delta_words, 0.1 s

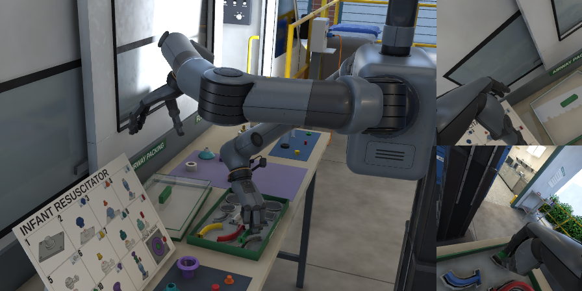R 123 723 1220, 2 100 -7, 35 -8 -93, 4, tips 17 36 124, 24 55 125, 6 57 124, -13 42 57. L -143 443 1235, 0 100 0, 97 0 -23, 96, tips 17 13 122, 29 -106 123, 6 -107 125, -18 -107 121. Camera 1624, 1 37 93, 100 -3 0

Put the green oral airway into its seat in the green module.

R down 2 tipaway 0 close 4t502517494i499490496m500493497r500499501 L right 0
